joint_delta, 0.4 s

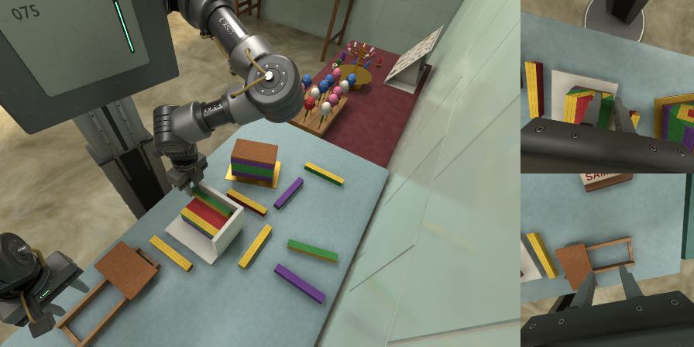R joints 94 43 -124 128 -63 -16 -22, 380 -291 156, 0 0 -100, 22 -98 0, 42. L joints 80 -3 -124 125 -67 -27 -132, 273 68 90, 0 0 -100, -22 98 0, 23. Torso joints 919. Base. Camera 708 -108 741, -41 45 -79, 69 72 5

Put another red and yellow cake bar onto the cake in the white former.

L505494502513495501518508
